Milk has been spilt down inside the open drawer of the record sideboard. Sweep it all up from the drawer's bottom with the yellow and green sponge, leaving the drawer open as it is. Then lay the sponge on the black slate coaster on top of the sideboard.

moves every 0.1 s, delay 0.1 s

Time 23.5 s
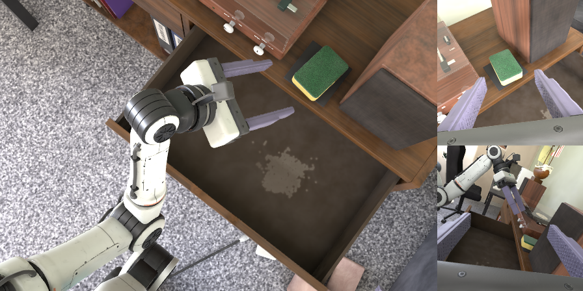C582 R573687233428507569565472571128e578716135 L525705303573560533541500409080e462727244

done
